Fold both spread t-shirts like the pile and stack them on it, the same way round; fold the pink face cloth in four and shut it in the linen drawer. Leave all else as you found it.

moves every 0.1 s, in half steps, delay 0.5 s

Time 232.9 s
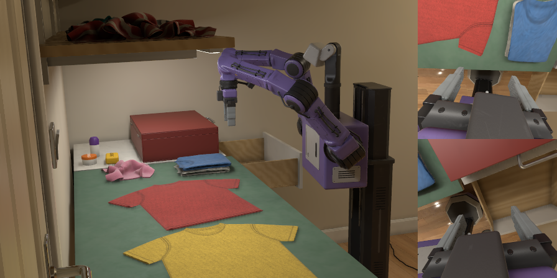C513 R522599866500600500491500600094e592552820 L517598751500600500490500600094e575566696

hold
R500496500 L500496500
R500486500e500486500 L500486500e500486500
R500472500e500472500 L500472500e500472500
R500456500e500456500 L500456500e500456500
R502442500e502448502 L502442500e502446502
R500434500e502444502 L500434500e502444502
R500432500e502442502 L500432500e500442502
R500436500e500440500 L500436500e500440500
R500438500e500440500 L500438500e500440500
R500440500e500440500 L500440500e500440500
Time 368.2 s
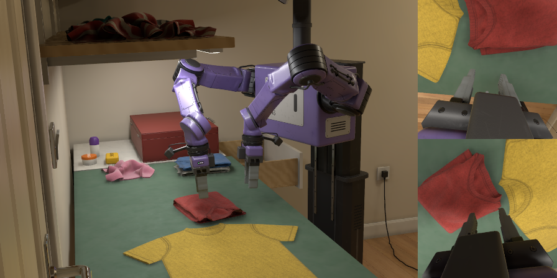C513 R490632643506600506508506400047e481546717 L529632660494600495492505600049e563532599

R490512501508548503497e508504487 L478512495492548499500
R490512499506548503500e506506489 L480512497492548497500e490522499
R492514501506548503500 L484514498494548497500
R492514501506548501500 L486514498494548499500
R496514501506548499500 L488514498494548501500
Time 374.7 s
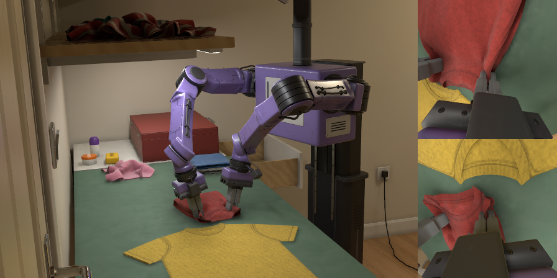C513 R487651647522597510412525460006e484552711 L513651658478597490588524540007e554551600

hold
hold
hold
hold
hold
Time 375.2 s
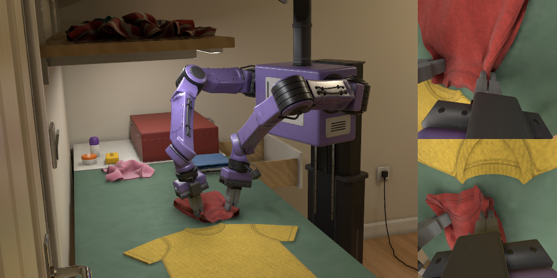C513 R488650647522597510412524460004e484552711 L512651658478597490588524540007e554551600

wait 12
R500498500 L498494500
R500492500 L498488500
R498486500 L498480502
R498482500 L498478502
R498480500 L500476502
R498480502 L500478502
L500484502
hold
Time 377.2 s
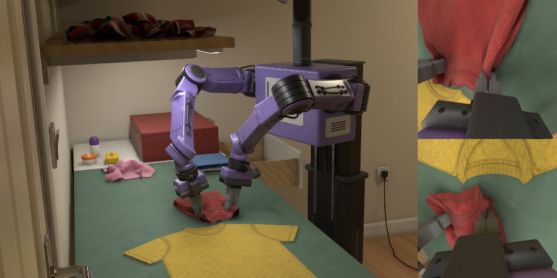C513 R488650647522597510412524460004e484551712 L512650658478597490588524540007e554550600

L500496500
hold
hold
hold
hold
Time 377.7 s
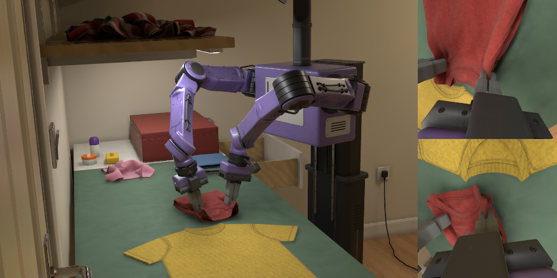C513 R488646647522597510412524460004e483549712 L512646658478597490588524540007e555547600

hold
R500506498 L502510500
R500514498 L504518501
R500520498500500502500 L504526501e496522497
R498520498500500502520 L504526501
R493510495 L502520500
R485500492497502504532
R479494491497502506500 L500504500
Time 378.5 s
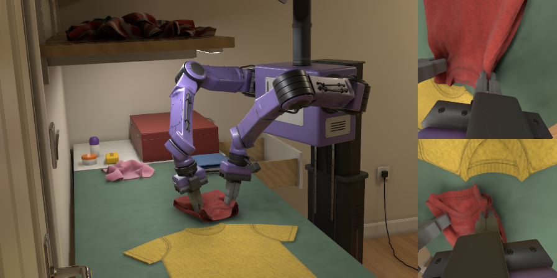C513 R488647647522597510412524460004e483548712 L512646658478597490588524540007e555547600

R477492493497500506500
R483494494497500504500
R488498496
R494506497
R498514500
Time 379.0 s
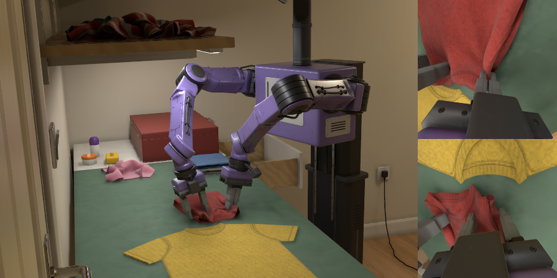C513 R486649646521597510411523460048e484550711 L512650658478597490588524540007e554550601

R500518500
R500518500
hold
hold
hold
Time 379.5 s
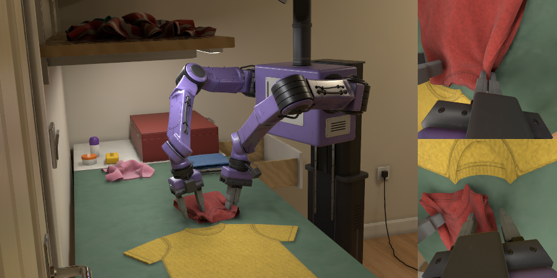C513 R483649645519598508411521460048e484550711 L512650658478597490588524540007e554550600

hold
R504502503500500500496
R506504503500498500491
R505504505
R506504503500500500494
